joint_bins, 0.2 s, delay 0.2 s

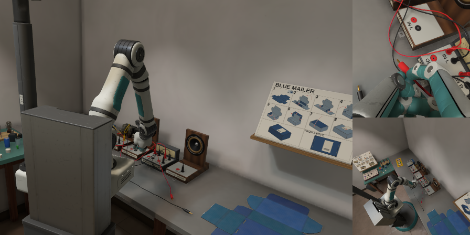R joints 7 25 134 113 32 -21, 564 65 150, 55 42 -72, 9 -89 -45, 24, tips 0 24 109, 3 -3 140, -16 -18 81, -9 7 144, -15 -6 146. Torso joints 704. Base. Camera -720 -542 787, 91 29 -30, 33 -94 9

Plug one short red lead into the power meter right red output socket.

130 126 124 133 120 98 14 128 128 128 128 128 128 128 128 128 128 128 128 128 128 128 128 128 128 128
